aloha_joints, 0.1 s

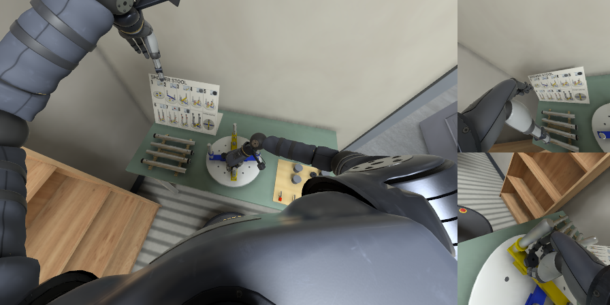R joints 17 42 -53 92 74 -49 -61, 383 -150 84, 0 0 -100, 9 100 0, 13, tips 9 27 125, 21 66 125, 6 45 69, -10 41 62, -22 40 56. L joints 87 17 -67 91 52 -97 63, 603 24 539, 0 0 -100, -100 0 0, 96, tips 15 12 123, 21 -106 124, 4 -106 125, -13 -107 122, -28 -104 102. Torso joints 845. Base. Head -20 62. Camera 111 -22 820, 44 -16 -88, -34 -94 0
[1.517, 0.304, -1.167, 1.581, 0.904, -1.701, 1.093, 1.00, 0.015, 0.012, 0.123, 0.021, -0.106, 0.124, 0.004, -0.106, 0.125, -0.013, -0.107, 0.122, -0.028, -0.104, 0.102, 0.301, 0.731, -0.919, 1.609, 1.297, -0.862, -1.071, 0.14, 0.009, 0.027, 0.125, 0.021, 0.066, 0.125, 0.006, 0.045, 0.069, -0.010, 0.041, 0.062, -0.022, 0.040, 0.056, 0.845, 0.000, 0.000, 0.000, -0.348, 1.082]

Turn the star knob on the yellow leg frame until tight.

[1.517, 0.305, -1.167, 1.583, 0.904, -1.702, 1.094, 1.00, 0.015, 0.012, 0.123, 0.021, -0.106, 0.124, 0.004, -0.106, 0.125, -0.013, -0.107, 0.122, -0.028, -0.104, 0.102, 0.299, 0.733, -0.918, 1.612, 1.295, -0.861, -1.068, 0.00, 0.020, 0.046, 0.119, 0.019, 0.048, 0.120, 0.006, 0.045, 0.068, -0.010, 0.041, 0.062, -0.021, 0.041, 0.055, 0.845, 0.000, 0.000, 0.000, -0.345, 1.081]
